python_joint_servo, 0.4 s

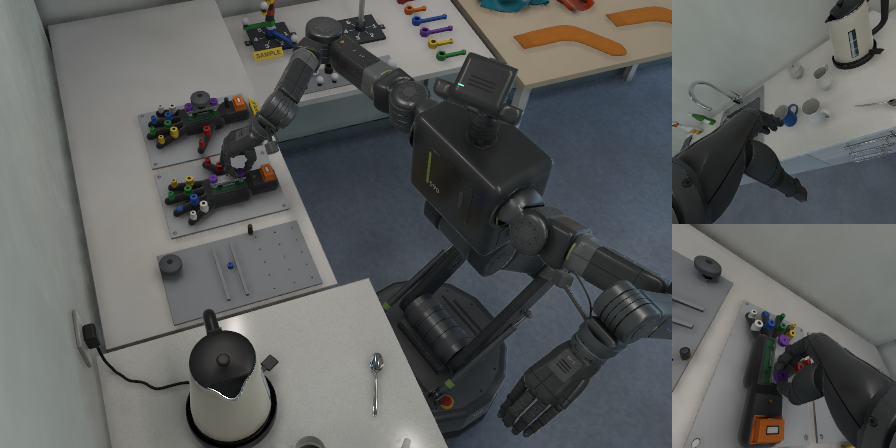R joints 86 87 -78 128 56 -81 74, 412 -406 937, 1 0 -100, 86 -51 1, 10, tips 8 34 124, 25 58 125, 7 61 125, -10 42 56, -22 41 51. L joints 33 105 11 95 105 -91 8, 351 503 1199, 0 0 -100, -100 0 0, 96, tips 15 12 123, 21 -106 124, 4 -106 125, -13 -107 122, -28 -104 102. Torso joints 242. Base. Camera 914 705 2250, -37 -50 -78, -83 55 4
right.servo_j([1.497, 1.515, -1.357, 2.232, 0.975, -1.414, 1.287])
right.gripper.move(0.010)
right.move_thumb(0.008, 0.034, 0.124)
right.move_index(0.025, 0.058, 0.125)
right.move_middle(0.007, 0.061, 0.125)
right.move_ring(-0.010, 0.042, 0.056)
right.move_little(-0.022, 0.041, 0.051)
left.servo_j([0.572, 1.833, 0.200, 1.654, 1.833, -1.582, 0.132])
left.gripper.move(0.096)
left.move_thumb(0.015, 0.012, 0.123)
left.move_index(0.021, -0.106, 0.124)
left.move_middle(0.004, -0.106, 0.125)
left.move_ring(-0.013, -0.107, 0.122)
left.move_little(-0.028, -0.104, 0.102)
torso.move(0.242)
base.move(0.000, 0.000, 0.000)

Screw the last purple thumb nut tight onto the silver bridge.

right.servo_j([1.490, 1.564, -1.350, 2.207, 1.045, -1.279, 1.076])
right.gripper.move(0.013)
right.move_thumb(0.008, 0.032, 0.124)
right.move_index(0.025, 0.059, 0.125)
right.move_middle(0.006, 0.062, 0.126)
right.move_ring(-0.010, 0.041, 0.056)
right.move_little(-0.021, 0.041, 0.051)
